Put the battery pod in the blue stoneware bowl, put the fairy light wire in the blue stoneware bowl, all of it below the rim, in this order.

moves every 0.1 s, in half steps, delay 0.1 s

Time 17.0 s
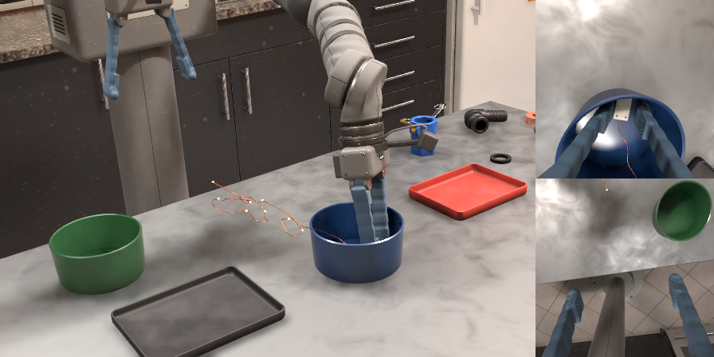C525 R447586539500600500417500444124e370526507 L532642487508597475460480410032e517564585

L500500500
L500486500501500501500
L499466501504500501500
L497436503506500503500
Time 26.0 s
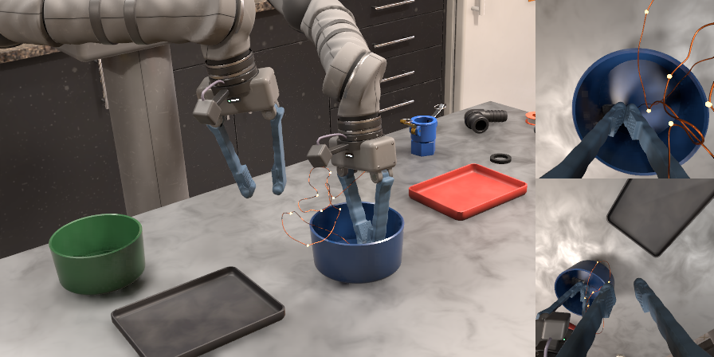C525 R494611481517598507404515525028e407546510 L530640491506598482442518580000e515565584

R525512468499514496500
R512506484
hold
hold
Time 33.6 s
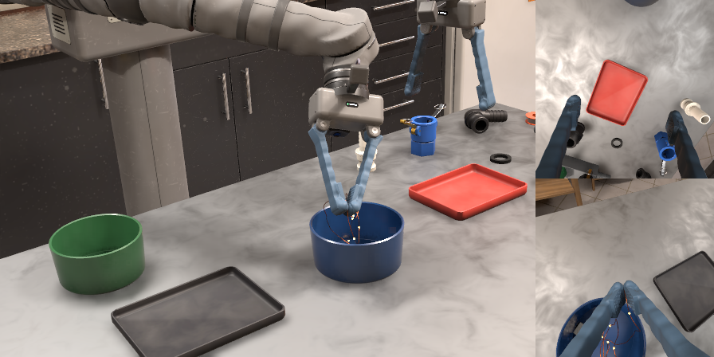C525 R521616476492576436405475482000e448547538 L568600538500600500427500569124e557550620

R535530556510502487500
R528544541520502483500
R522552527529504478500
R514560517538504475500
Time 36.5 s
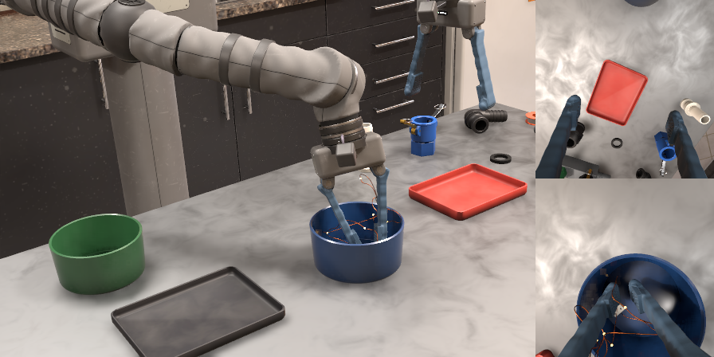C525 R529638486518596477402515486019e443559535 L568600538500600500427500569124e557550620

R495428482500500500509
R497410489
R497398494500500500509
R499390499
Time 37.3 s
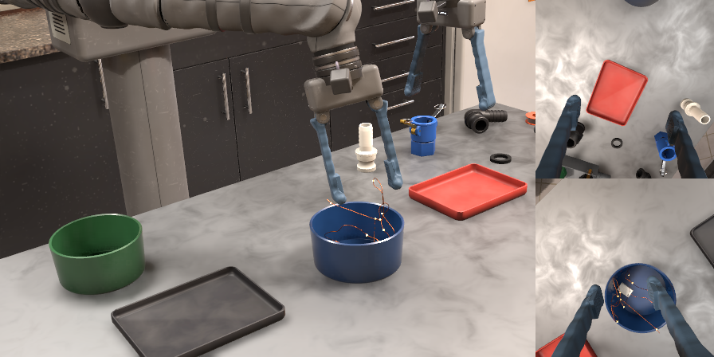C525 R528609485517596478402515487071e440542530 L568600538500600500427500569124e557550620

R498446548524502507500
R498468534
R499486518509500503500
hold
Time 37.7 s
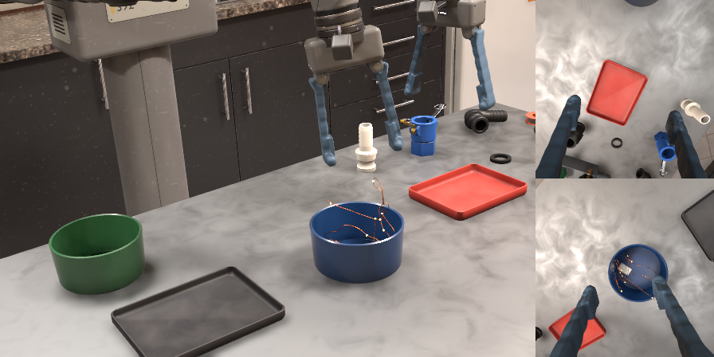C525 R528600492514598490401513490080e442537532 L568600538500600500427500569124e557550620

R499498501501500501500
hold
hold
R511518500496490499468
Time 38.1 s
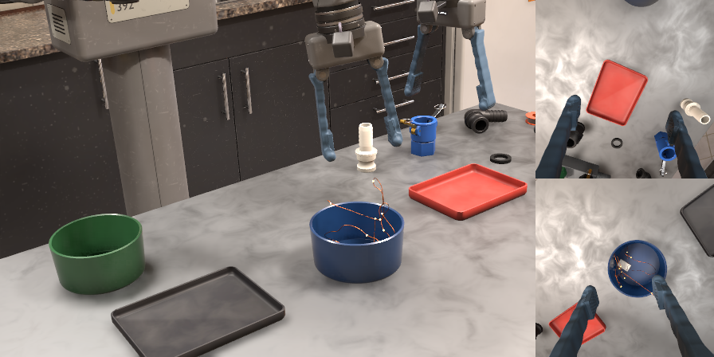C525 R528600492513599491401512490080e443537533 L568600538500600500427500569124e557550620

R520536500491482494460
R528554500489476492460
R528560497489478492460
R524560495493484493500
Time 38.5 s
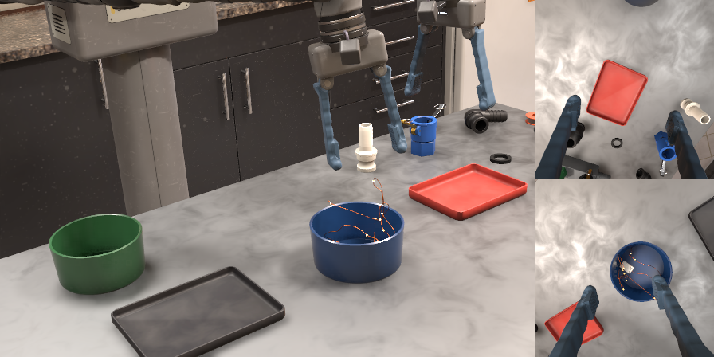C525 R530605492517598488403514480080e443541533 L568600538500600500427500569124e557550620

R518552495
R510536496
R504518499499498499460
R501506499500500500481
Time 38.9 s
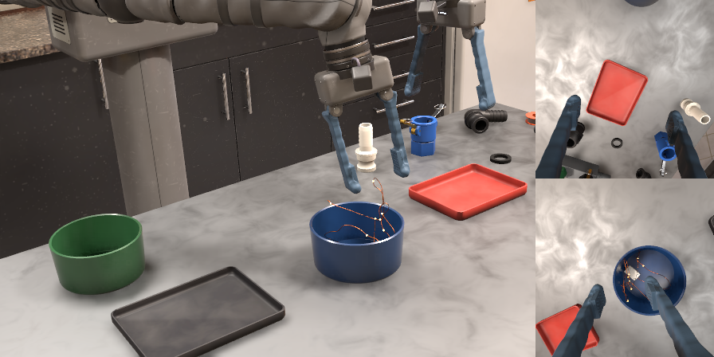C525 R533613491520597487405516475032e444546535 L568600538500600500427500569124e557550620

hold
hold
R500500500500500500474
R500500500
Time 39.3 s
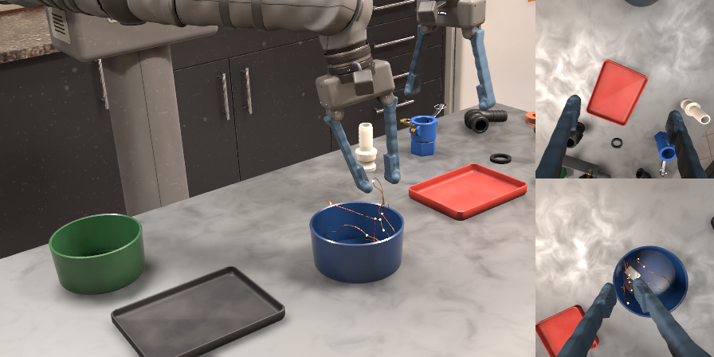C525 R533614491520597487405516475021e445546535 L568600538500600500427500569124e557550620

hold
hold
hold
hold
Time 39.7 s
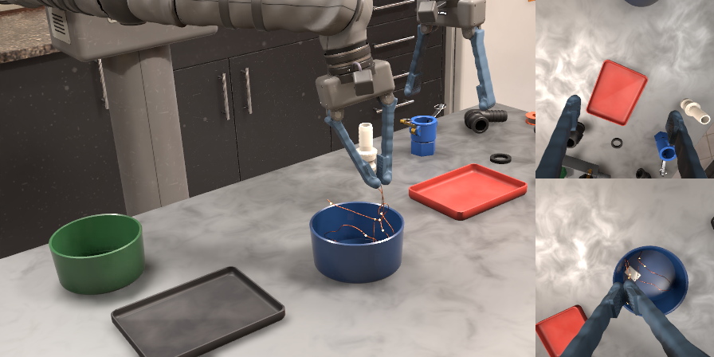C525 R533614491520597487405516475000e445546535 L568600538500600500427500569124e557550620

R501514499480498503500
R503528500463498506500e480516481
R504542501452496506500
R503550500453496508500
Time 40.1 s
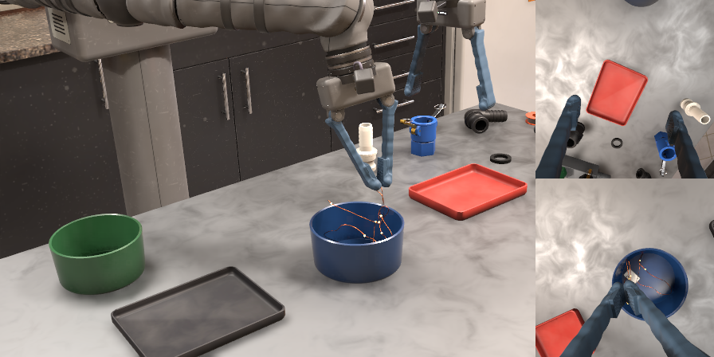C525 R533616491518595476404511472000e443548533 L568600538500600500427500569124e557550620

R497556497468496508500
R490562496485496507500
R486564495497498509500
R483566492503498508500
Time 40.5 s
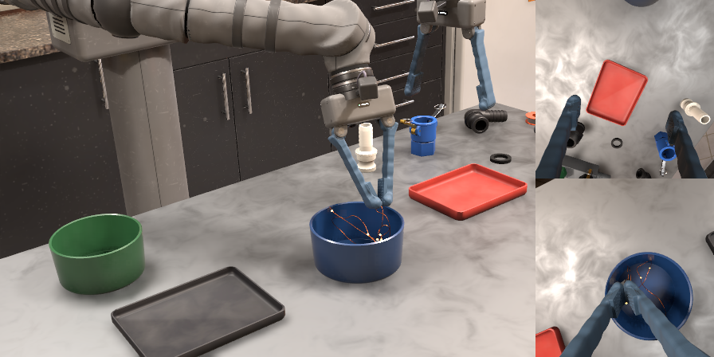C525 R533625491515591460405502469000e443552534 L568600538500600500427500569124e557550620

R484562493504498507500
R486558492504498504500
R486552492506500503500
R489544492
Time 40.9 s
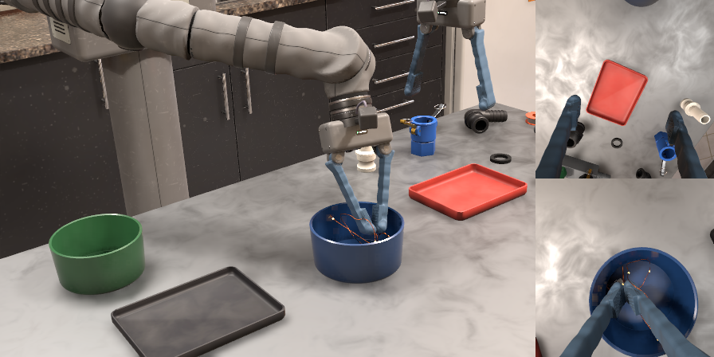C525 R530635489512592462405499468000e444557536 L568600538500600500427500569124e557550620

R493532496
hold
hold
hold
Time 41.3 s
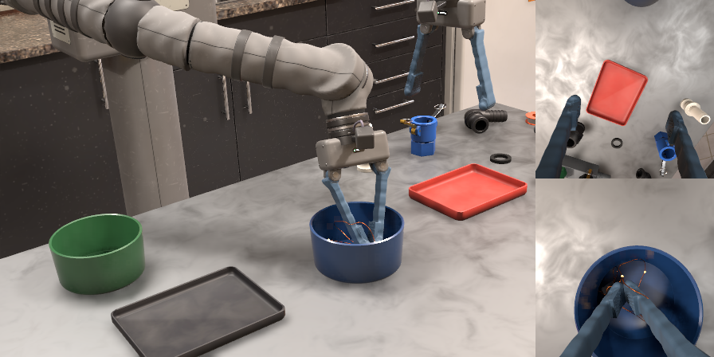C525 R529639488511593464405499469000e445560537 L568600538500600500427500569124e557550620

hold
hold
hold
hold
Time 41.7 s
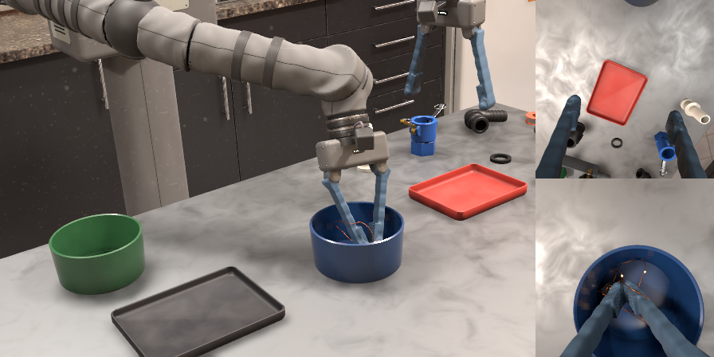C525 R529639488511593464405499469000e445560537 L568600538500600500427500569124e557550620

hold
hold
hold
hold
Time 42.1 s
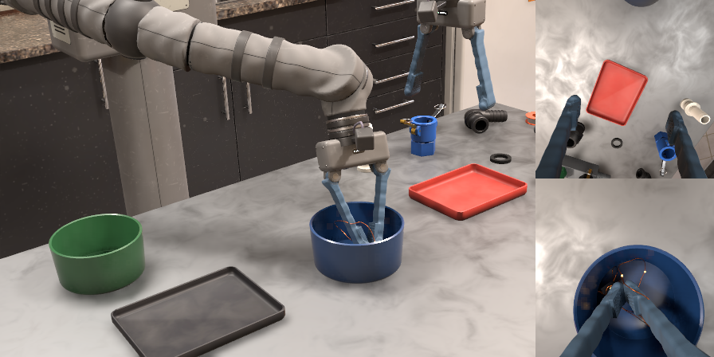C525 R529639488511593464405499469000e445560537 L568600538500600500427500569124e557550620

hold
hold
hold
hold
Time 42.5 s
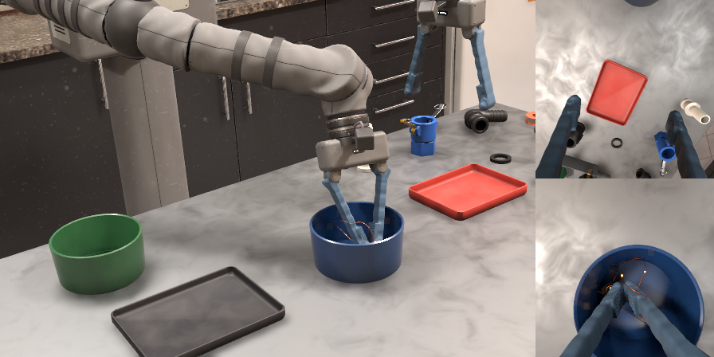C525 R529639488511593464405499469000e445560537 L568600538500600500427500569124e557550620

hold
hold
hold
hold
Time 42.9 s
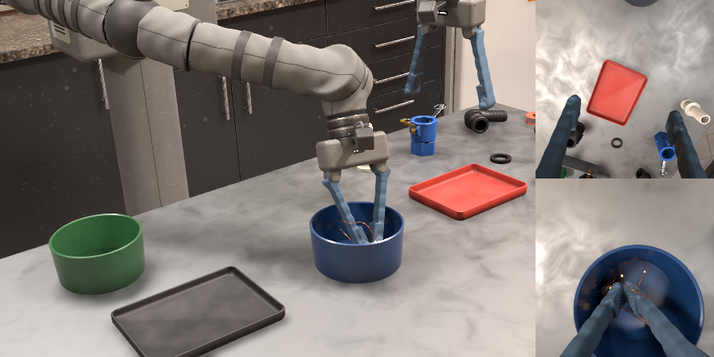C525 R529639488511593464405499469000e445560537 L568600538500600500427500569124e557550620

hold
hold
hold
hold
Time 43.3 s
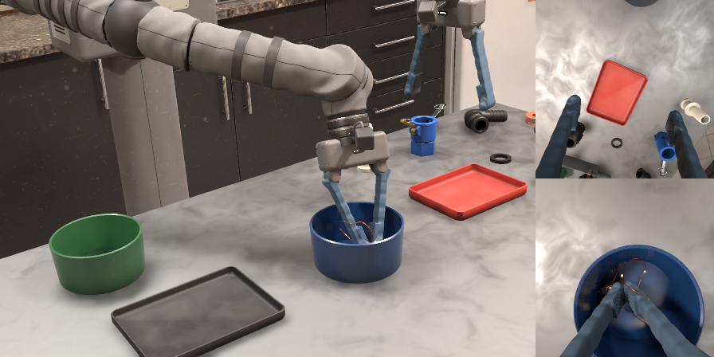C525 R529639488511593464405499469000e445560537 L568600538500600500427500569124e557550620

hold
hold
hold
hold
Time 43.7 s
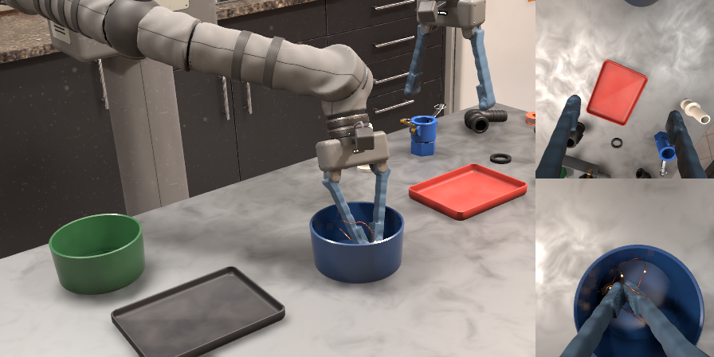C525 R529639489511593464405499469000e445560537 L568600538500600500427500569124e557550620

hold
hold
hold
hold
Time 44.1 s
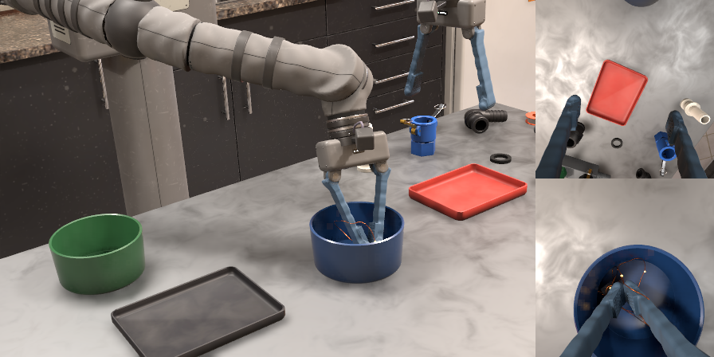C525 R529639489511593464405499469000e445560537 L568600538500600500427500569124e557550620

hold
hold
hold
hold
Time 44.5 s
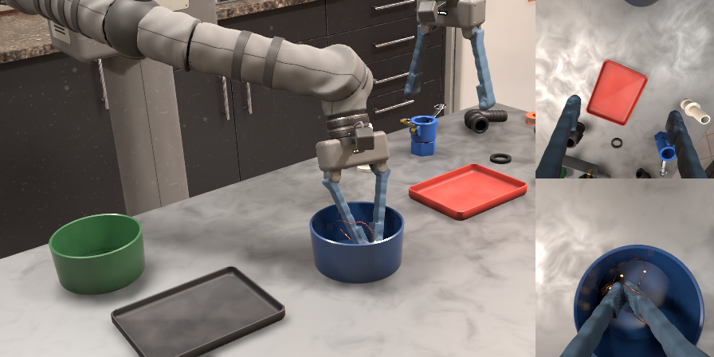C525 R529639489511593464405499469000e445560537 L568600538500600500427500569124e557550620

hold
hold
hold
hold
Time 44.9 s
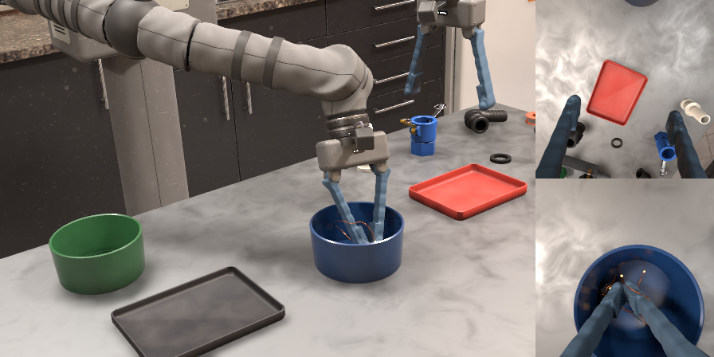C525 R529639489511593464405499469000e445560537 L568600538500600500427500569124e557550620

hold
hold
hold
hold
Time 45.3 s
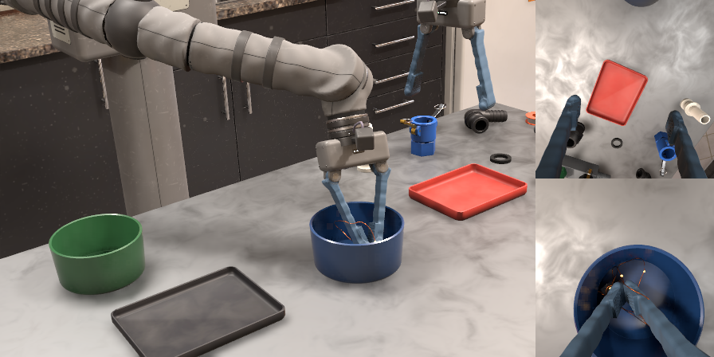C525 R529639489511593464405499469000e445560537 L568600538500600500427500569124e557550620

hold
hold
hold
hold
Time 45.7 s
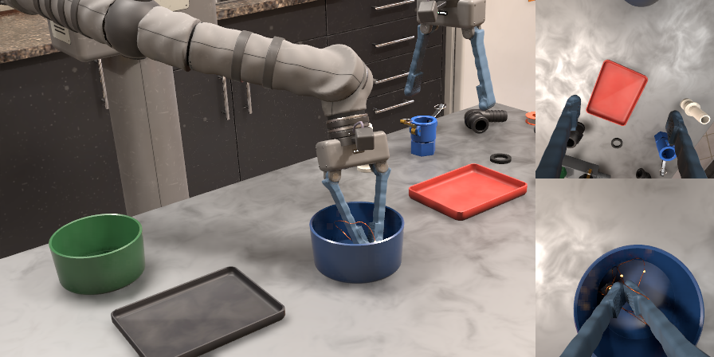C525 R529639489511593464405499469000e445560537 L568600538500600500427500569124e557550620

hold
hold
hold
hold
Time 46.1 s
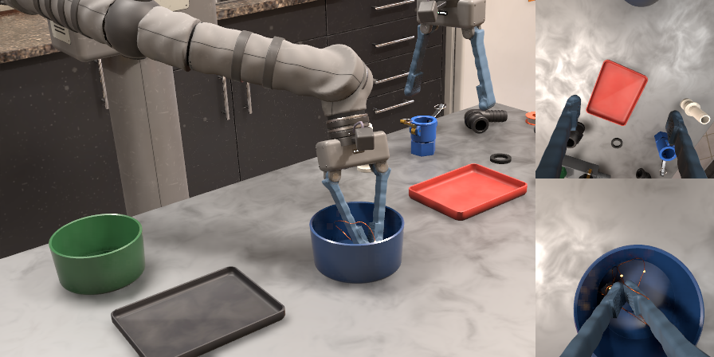C525 R529639489511593464405499469000e445560537 L568600538500600500427500569124e557550620

hold
hold
hold
hold
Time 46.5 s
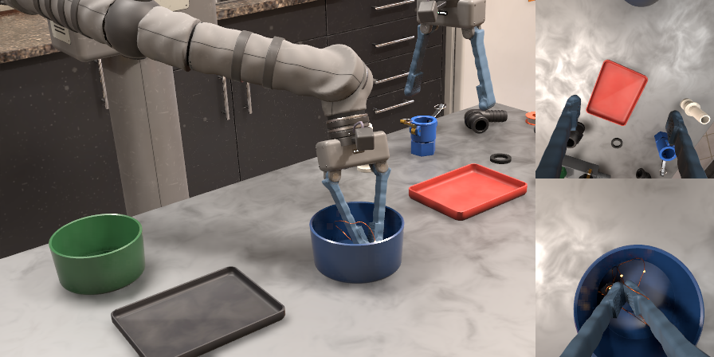C525 R529639489511593464405499469000e445560537 L568600538500600500427500569124e557550620

R500502500500500500514
hold
hold
hold
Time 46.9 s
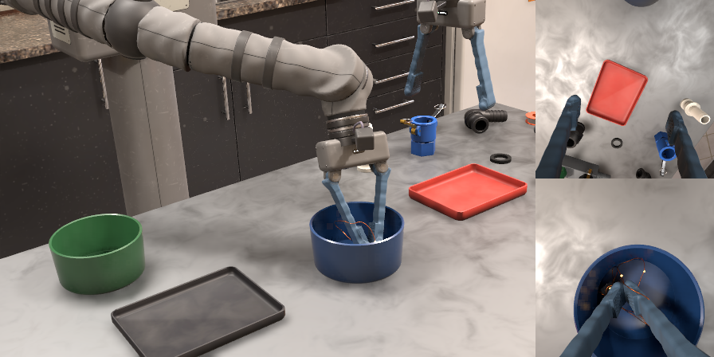C525 R529639489511593464405499469007e445560537 L568600538500600500427500569124e557550620

hold
hold
R500498500
R499490513
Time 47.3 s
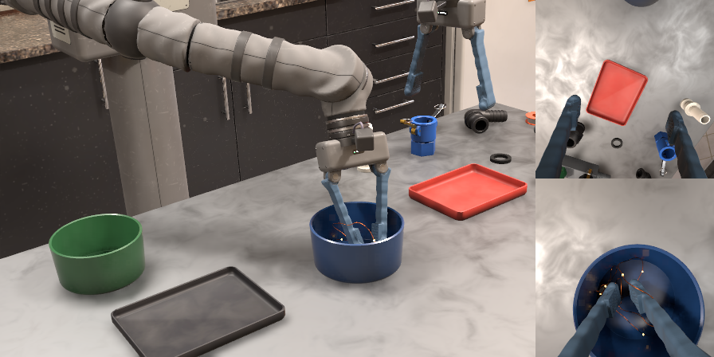C525 R529640489511593464405499469014e445560537 L568600538500600500427500569124e557550620

R495480528501500501500
R491468541504500501500
R488456544507498501500
R487438540514498500500
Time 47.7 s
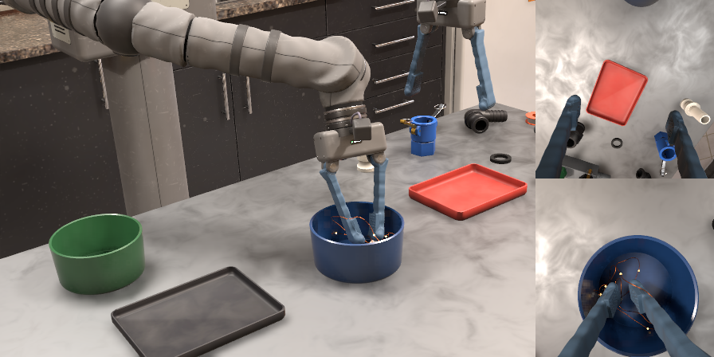C525 R528635494511593465405499468014e441556533 L568600538500600500427500569124e557550620

R486422531521498498524
R489406514527504498500
R492396500530510498540
R495390485530516498540
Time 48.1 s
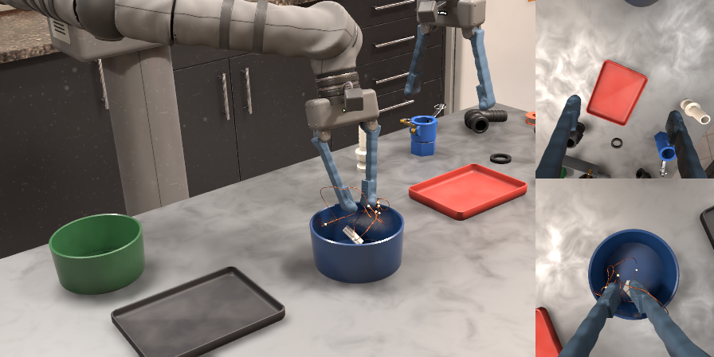C525 R526622497512596476405504470019e437547528 L568600538500600500427500569124e557550620

R498390476530518498540
R501406476525518500537
R501426479520514500500
R501456487
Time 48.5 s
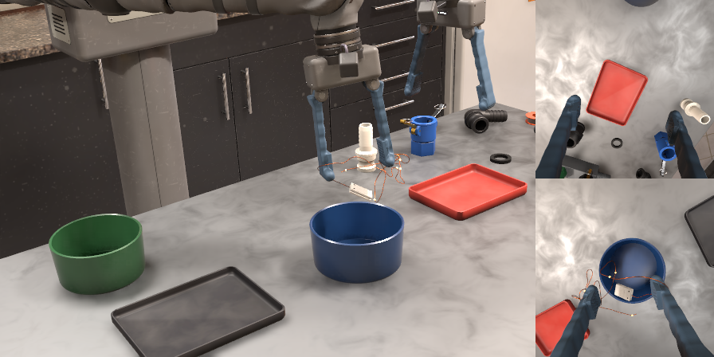C525 R526606494511599490402509480080e442540532 L568600538500600500427500569124e557550620

R500478492506504500500
hold
R500498500
hold
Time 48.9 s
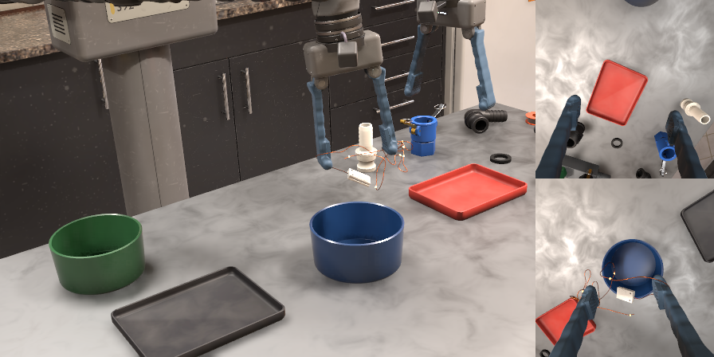C525 R526603493511599493402509482080e444539534 L568600538500600500427500569124e557550620

hold
hold
hold
R491516494501500501500
R484534490
